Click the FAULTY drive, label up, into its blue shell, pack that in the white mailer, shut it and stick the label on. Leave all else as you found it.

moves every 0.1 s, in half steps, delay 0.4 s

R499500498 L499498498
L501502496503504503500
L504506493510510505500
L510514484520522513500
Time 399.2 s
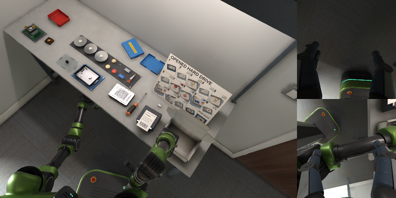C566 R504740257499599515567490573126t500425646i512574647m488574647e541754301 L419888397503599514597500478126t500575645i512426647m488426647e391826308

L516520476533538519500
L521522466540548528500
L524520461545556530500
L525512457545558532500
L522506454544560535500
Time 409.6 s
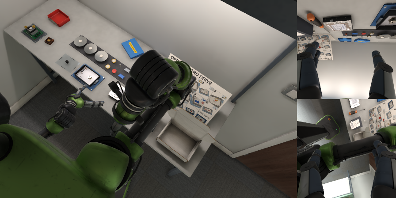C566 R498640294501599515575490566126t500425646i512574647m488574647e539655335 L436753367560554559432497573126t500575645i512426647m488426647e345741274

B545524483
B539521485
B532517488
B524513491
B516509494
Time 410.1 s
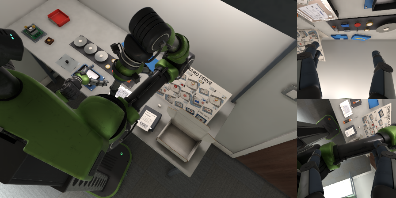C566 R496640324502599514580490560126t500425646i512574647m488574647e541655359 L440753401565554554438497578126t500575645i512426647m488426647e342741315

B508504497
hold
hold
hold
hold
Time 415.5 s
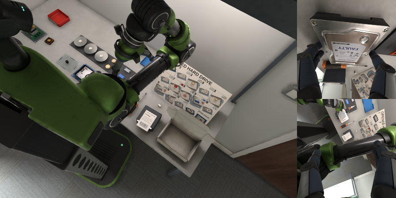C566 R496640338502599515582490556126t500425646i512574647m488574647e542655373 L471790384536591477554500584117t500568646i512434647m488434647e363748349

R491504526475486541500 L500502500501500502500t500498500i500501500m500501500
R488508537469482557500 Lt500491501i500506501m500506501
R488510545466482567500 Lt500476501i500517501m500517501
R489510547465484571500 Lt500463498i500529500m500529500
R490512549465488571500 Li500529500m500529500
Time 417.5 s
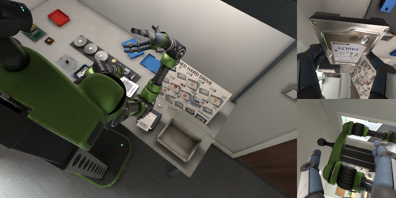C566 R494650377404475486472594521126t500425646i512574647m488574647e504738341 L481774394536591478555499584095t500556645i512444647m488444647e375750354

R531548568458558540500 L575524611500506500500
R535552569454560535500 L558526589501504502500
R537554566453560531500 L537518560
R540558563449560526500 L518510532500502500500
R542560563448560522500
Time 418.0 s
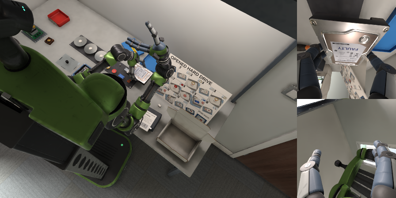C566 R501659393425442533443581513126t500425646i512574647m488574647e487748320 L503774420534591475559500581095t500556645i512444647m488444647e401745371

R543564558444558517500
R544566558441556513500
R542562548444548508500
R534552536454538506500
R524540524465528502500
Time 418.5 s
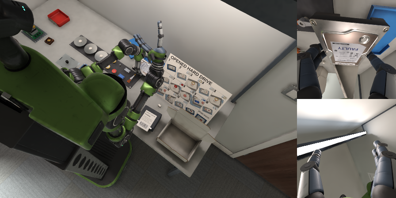C566 R512671409464450579432572514126t500425646i512574647m488574647e475750305 L510778430533591474561501579095t500556645i512444647m488444647e412739380

R515528516473520500500
R512524513477516501500
R514522511477516501500
R519532515470520498500
R527548521455526497500
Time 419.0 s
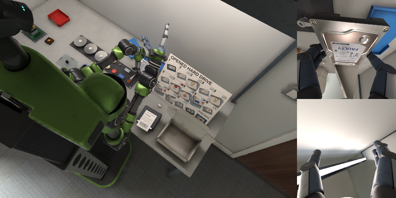C566 R521684419494480598431572510126t500425646i512574647m488574647e473749301 L510778430533591474561501579095t500556645i512444647m488444647e411739380

R532562524443530496500
R534568523434530497500 L498496501
R532570517432526495500
R531570514429524494500
R530570510427520495500
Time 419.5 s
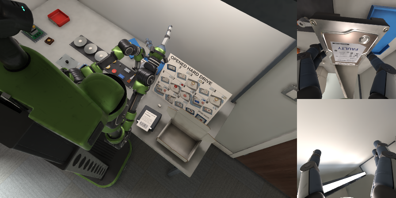C566 R526693423510505599432573503126t500425646i512574647m488574647e474750303 L510778430533591474561500579095t500556645i512444647m488444647e411739380

R526568505425516495500
R521558500432512497500
R512540498448506499500
R505524496466504500500
hold
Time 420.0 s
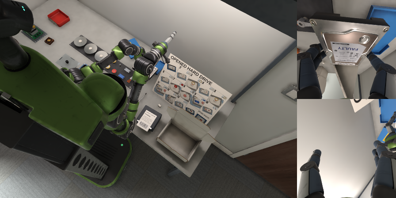C566 R535710426528553580432570478126t500425646i512574647m488574647e480749315 L510778430533591474561500579095t500556645i512444647m488444647e411739380

hold
hold
hold
hold
hold
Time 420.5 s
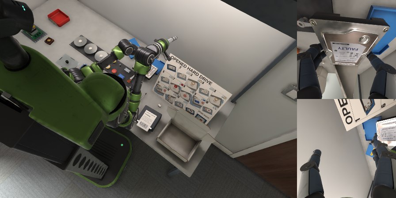C566 R538718425531574560431560461126t500425646i512574647m488574647e484747327 L510778430533591474561501579095t500556645i512444647m488444647e411739380

hold
R497496497 L499494498
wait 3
L505496511499500502500
L514496525497500505500
L528496546495500510500
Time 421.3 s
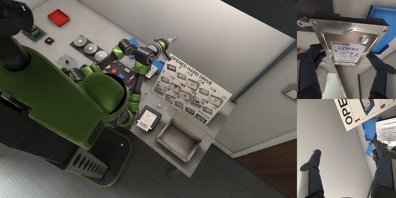C566 R538717425531574560431560461126t500425646i512574647m488574647e484747327 L510778430533591474561500579095t500556645i512444647m488444647e412739380

L541496561494502514500
L548496571494502514500
L548496571495502512500
L540502563
L531508549
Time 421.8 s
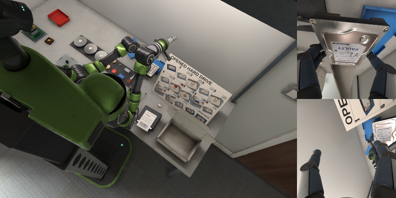C566 R537717425531574560431560461126t500425646i512574647m488574647e484747327 L514778435529591472561505579095t500556645i512444647m488444647e416736384

L517520530
L507526515
L499524504
L498516501
L503508495
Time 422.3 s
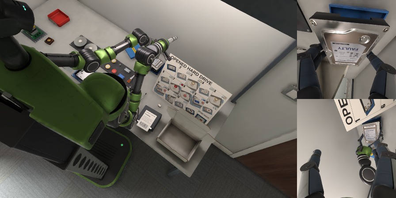C566 R538718425531574560431560461126t500425646i512574647m488574647e484747327 L524780449522592469561511578095t500556645i512444647m488444647e432718398

L506502492
L504502493496498495500
L499504498493498490500
L500502506
R496498499 L501500510498500492500
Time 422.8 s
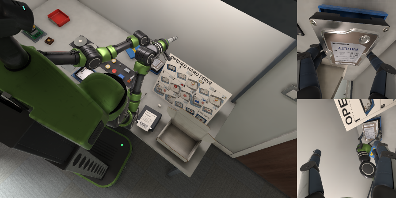C566 R538717425531574560431560461126t500425646i512574647m488574647e484747327 L525785450523592469561511578095t500556645i512444647m488444647e434714400

L502500506508500491500
L495506497516500489500
L492512494514500490500
L490514495508500493500
hold
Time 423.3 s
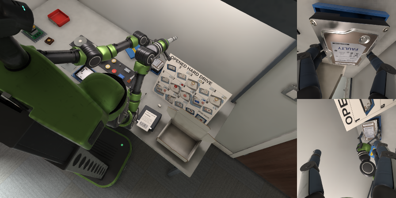C566 R537717425531574560431560461126t500425646i512574647m488574647e484747327 L526786450528590467561510578095t500556645i512444647m488444647e435712402

L493502498
L496498499
hold
hold
L497500497t500473499i500521500m500521500
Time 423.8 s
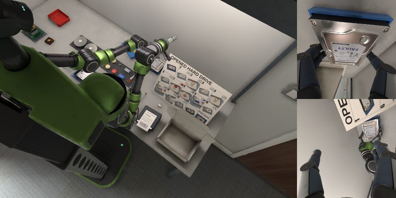C566 R537717425531574560431560461126t500425646i512574647m488574647e484747327 L526789450533591473562501579095t500556645i512444647m488444647e431719398

Lt500491501i500507501m500507501
Lt500501500i500499500m500499500
Lt500502500i500498500m500498500
Lt500503500i500497500m500497500
Lt500503500i500496500m500496500
Lt500513500i500489500m500489500
Lt500512501i500486500m500486500
Lt500510501
Lt500506500
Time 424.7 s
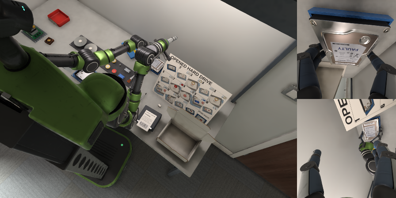C566 R537717425531574560431560461126t500425646i512574647m488574647e484747327 L526790450533591473562501579101t500559645i512441647m488442647e431719398

hold
hold
L498496499
L498490499
L498478499
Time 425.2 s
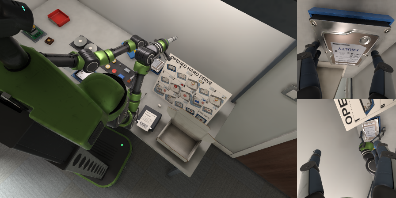C566 R537717425531574560431560461126t500425646i512574647m488574647e484747327 L526790450533591473562501579126t500575646i512426647m488426647e431719398

L498460499
L493444498
L484428501496498501500
R496500499 L464420505490494503500
R490508507497500503500 L430420517480484504500
R481522520494498508500 L396424529472476504500
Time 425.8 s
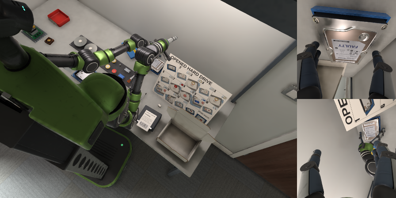C566 R537717425531574560431560461126t500425646i512574647m488574647e484747327 L526787450532591473562501579126t500576645i512426647m488426647e430720398

R465544544490496516500 L370430539468470503500
R451566565487496520500 L358438543465468502500
R436584580482496524500 L352444542467466502500
R429592584478498525500 L351446540469466501500
R425596585476498526500 L350448537471464502500
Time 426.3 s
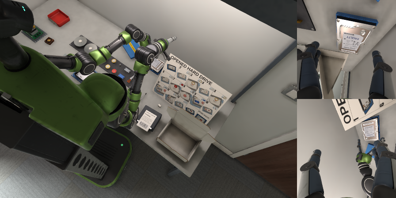C566 R536719426529576559430558460126t500425646i512574647m488574647e484747328 L516771453533589468555510583126t500576645i512426647m488426647e424725398

R423596584476500526500 L352446534473464502500
R420598582476502524500 L349446533477462501500
R418598581475502522500 L348448531479462500500
R417596577477504520500 L349448526482460501500
R416594573476504518500 L351448524484460501500
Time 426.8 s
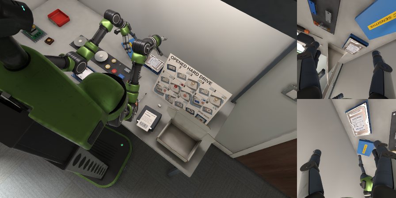C566 R524737443513587548422539452126t500425646i512574647m488574647e484744338 L485758463542580457532531590126t500576645i512426647m488426647e409730402

R417592571477504513500 L360450521485462500500
R420586566479504513500 L375454516487464500500
R425578562482504510500 L411466510492474500500
R434570557486504508500 L445478504496484499500
R445560552490504507500 L475490501498492501500
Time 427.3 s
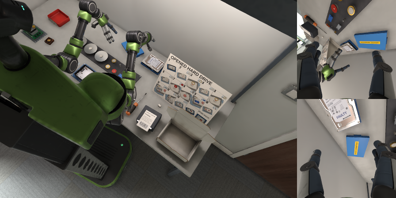C566 R506759462499595532416516448126t500425646i512574647m488574647e482737353 L453747471554574460505545589126t500576645i512426647m488426647e395734403

R456550547 L491494498
R469536534497502505500
R480522523501500504500
hold
R497500503
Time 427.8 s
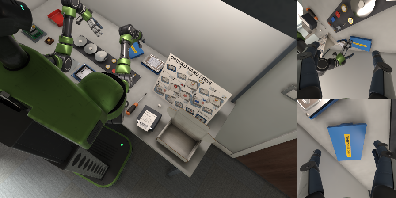C566 R491777476492598519414502450126t500425646i512574647m488574647e477724370 L435740474561572467489550586126t500576645i512426647m488426647e387735404

hold
R501498498
hold
hold
hold
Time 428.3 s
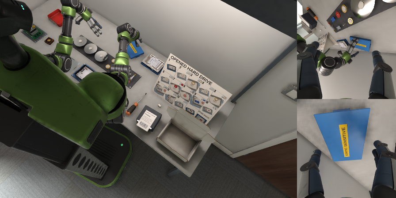C566 R486782482490598518413500450126t500425646i512574647m488574647e476717377 L435740474561572467488550586126t500576645i512426647m488426647e387735404

R501498496
hold
R503498495 L503498495
R505498494
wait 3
R501504498t500503500i500497500m500497500
R501514498t500507503i500495502m500495502
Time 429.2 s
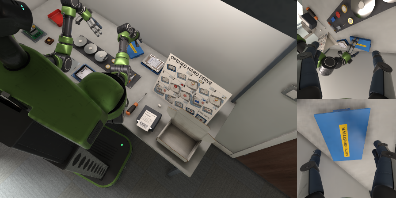C566 R486782482489598518413500450126t500425646i512574647m488574647e476717377 L435740474561572467488550586126t500576645i512426647m488426647e387735404

R502528499t500502500i500498500m500498500
R502536499t500507502i500495502m500495502
R502534499t500498498i500501499m500501499
R503526497500500500500t500505501i500496501m500496501
R501514498t500496498i500502498m500502498
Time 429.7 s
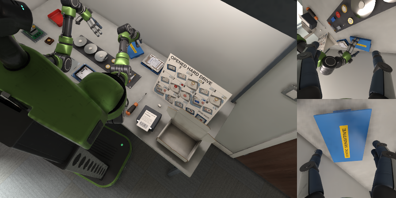C566 R487784482489598518413500450124t500429647i512571648m488571648e476717377 L435740474561572467488550586126t500576645i512426647m488426647e387735404

R501506496t500497499i500502499m500502499
hold
hold
hold
Rt500504500i500496500m500496500
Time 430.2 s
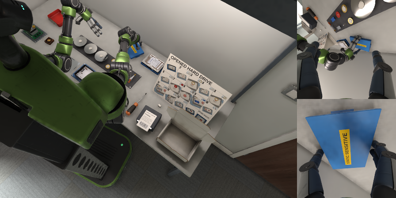C566 R487790483489598518413500450121t500431646i512568647m488568647e476714379 L435740474561572467488550586126t500576645i512426647m488426647e387735404

R499500498t500512500i500488500m500488500
hold
Rt500504500i500501500m500501500
Rt500508503i500495502m500495502
Rt500522503i500483503m500483503
Rt500536500i500471502m500471502
Rt500535500i500472502m500472502
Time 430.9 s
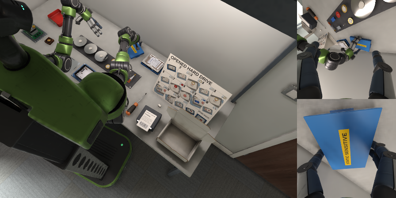C566 R487791483489598518413500450109t500436646i512562647m488562647e476714380 L435740474561572467488550586126t500576645i512426647m488426647e387735404

Rt500535499i500470501m500470501
R501496496i500469501m500469501
R501490496
R501480496
R501460496
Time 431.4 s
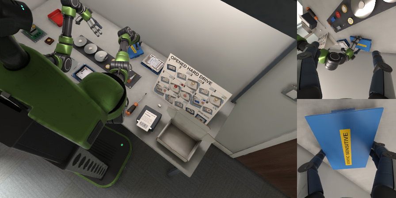C566 R487791483489598518413500450105t500441647i512563647m488563648e476714380 L435740474561572467488550586126t500576645i512426647m488426647e387735404

R500444494
R504434480498492499500
R514432464494484500500
R541436448494478502500
R569444438495472504500
R597458427499470502500
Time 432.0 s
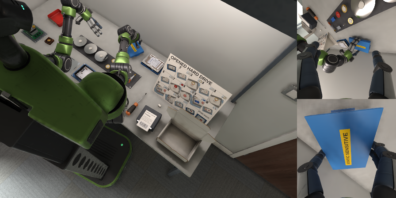C566 R487785483489598518413500450105t500440646i512562647m488562648e476716378 L435740474561572467488550586126t500576645i512426647m488426647e387735404

R614472420503468503500
R623490415504470501500
R625504415504472501500
R616516419504478499500
R602520428504482499500
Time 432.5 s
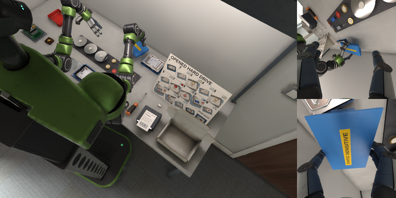C566 R496773472486598513423497437105t500440646i512562647m488562648e482726368 L435740474561572467488550586126t500576645i512426647m488426647e387735404

R571518445501488498500
R546512465
hold
R508500493500498500500
hold
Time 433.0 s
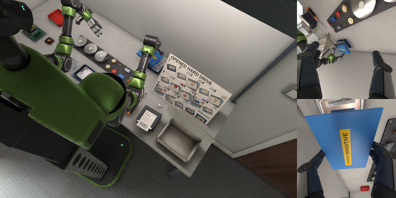C566 R521774454483598513436499423105t500440646i512562647m488562648e492736352 L435740474561572467488550586126t500576645i512426647m488426647e387735404

hold
hold
hold
hold
hold
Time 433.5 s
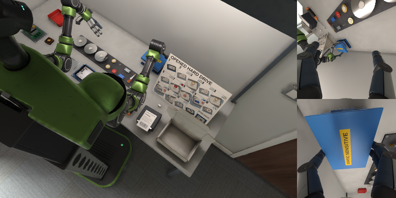C566 R527776449483598512439500421105t500440646i512562647m488562648e493737349 L435740474561572467488550586126t500576645i512426647m488426647e387735404

hold
hold
hold
R498498499
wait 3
R495500497504500493500
R493502496506500486500
R486512496506500484500
R486522496504500486500
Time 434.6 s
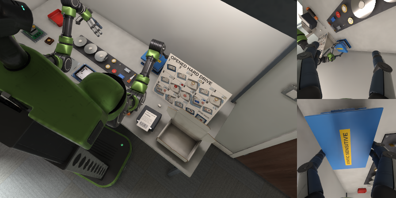C566 R527776449484598512439500421105t500440646i512562647m488562648e493737349 L435740474561572467488550586126t500576645i512426647m488426647e387735404

R491528497
R495532497
R499526498
R501518498
R505510494
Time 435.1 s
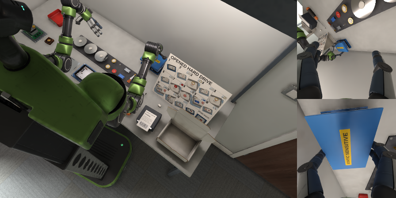C566 R525778449492599515439508421105t500440646i512562647m488562648e490739347 L435740474561572467488550586126t500576645i512426647m488426647e387735404

R508504491
R508504491506500505500
R508506493509500510500
R508504500
R510502505502500506500
